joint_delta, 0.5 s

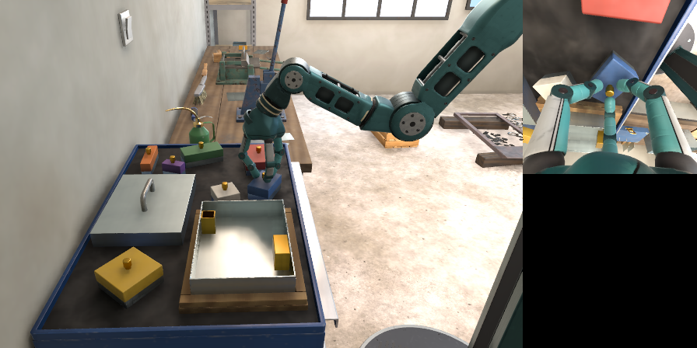R joints -18 24 91 0 -79 -167, 533 167 1018, -9 12 -99, -99 -14 7, 25, tips 0 -21 152, 18 10 153, -19 11 153. Torso joints 832. Base. Camera 204 924 1485, 36 -79 -49, -91 -41 0

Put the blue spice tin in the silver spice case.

R500500499499502501489t500505501i495497500m505497500
